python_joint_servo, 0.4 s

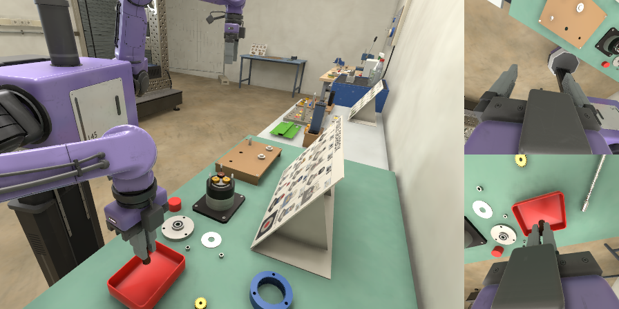R joints 124 76 56 136 64 101 -132, 363 -259 103, 0 1 -100, -38 -93 -1, 10. L joints 170 -11 -44 93 48 -105 -10, 392 436 385, 0 0 -100, 0 -100 0, 94. Torso joints 740. Base. Camera 562 -557 488, -12 88 -46, 98 17 7
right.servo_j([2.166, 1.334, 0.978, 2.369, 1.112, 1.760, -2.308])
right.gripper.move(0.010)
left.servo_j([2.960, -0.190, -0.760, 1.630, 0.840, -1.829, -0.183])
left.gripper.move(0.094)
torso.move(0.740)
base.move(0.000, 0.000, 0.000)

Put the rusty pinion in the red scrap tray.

right.servo_j([2.185, 1.413, 0.943, 2.381, 1.054, 1.804, -2.355])
right.gripper.move(0.000)
left.servo_j([2.960, -0.191, -0.760, 1.631, 0.839, -1.827, -0.184])
